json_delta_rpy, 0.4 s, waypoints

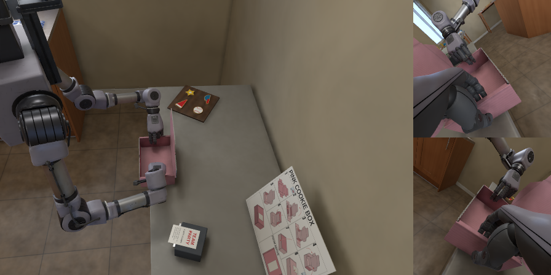R 353 -165 60, 3 7 -100, 38 92 7, 31, tips 15 23 124, 23 70 125, 5 70 126, -11 40 66, -27 37 60. L 437 61 64, -2 -7 -100, 31 95 -7, 31, tips 15 -24 124, 23 -70 125, 5 -70 125, -11 -40 66, -27 -37 60. Base. Camera 121 -887 1252, 37 54 -76, 87 -48 8

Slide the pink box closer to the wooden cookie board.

{"right": {"position": {"x": 0.5, "y": 0.4, "z": -4.0}, "grip": 0.28, "thumb": {"thumb_x": 0.0, "thumb_y": 3.5, "thumb_z": 0.0}, "index": {"index_x": 0.0, "index_y": -2.5, "index_z": 0.0}, "middle": {"middle_x": 0.0, "middle_y": -4.0, "middle_z": 0.0}, "ring": {"ring_x": 0.0, "ring_y": 0.0, "ring_z": -0.1}, "little": {"little_x": -0.2, "little_y": -0.1, "little_z": 0.1}}, "left": {"position": {"x": 0.6, "y": -0.1, "z": -3.9}, "rotation": {"roll": 0.0, "pitch": -0.1, "yaw": 0.0}, "grip": 0.29, "thumb": {"thumb_x": 0.0, "thumb_y": -2.5, "thumb_z": 0.0}, "index": {"index_x": 0.0, "index_y": 2.5, "index_z": 0.0}, "middle": {"middle_x": 0.0, "middle_y": 3.0, "middle_z": 0.0}, "ring": {"ring_x": -0.1, "ring_y": -0.1, "ring_z": 0.5}, "little": {"little_x": 0.0, "little_y": 0.0, "little_z": 0.1}}, "base": {"forward": 0.1, "left": 0.0, "turn_left": 0.0}}
